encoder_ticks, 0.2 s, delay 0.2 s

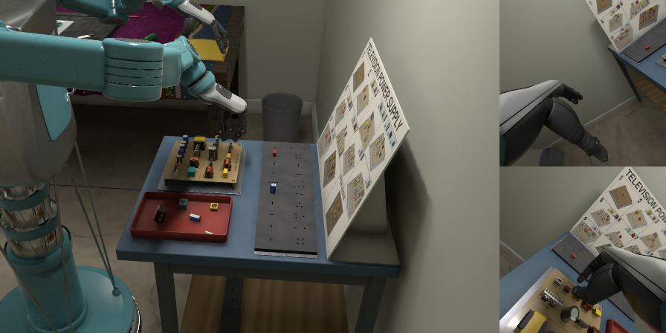R joints 96 20 -107 101 48 -78 102, 525 -61 77, 0 0 -100, 98 -18 0, 2, tips 15 34 124, 16 59 125, 6 44 74. L joints 47 51 -30 128 45 -97 47, 470 261 170, 0 0 -100, -100 0 0, 96, tips 15 12 123, 21 -106 124, 4 -106 125. Torso joints 318. Base. Camera 455 -1037 654, 10 82 -56, 99 -11 2
3142,2273,828,3200,2594,1162,3211,2,15,34,124,16,59,125,6,44,74,2583,2629,1709,3506,2561,944,2584,96,15,12,123,21,-106,124,4,-106,125,318,0,0,2048

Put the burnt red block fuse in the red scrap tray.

3123,2269,820,3189,2575,1171,3217,4,15,33,124,16,60,125,6,44,75,2583,2629,1709,3506,2561,944,2584,96,15,12,123,21,-106,124,4,-106,125,318,0,0,2048
